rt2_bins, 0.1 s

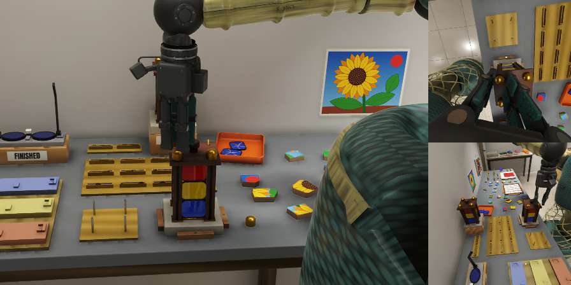R 525 260 996, 0 0 -100, 90 -43 0, 24. Base. Camera -481 383 1426, 90 -17 -40, -17 -98 3

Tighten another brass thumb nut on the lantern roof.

0 128 128 128 128 128 168 199 128 128 128
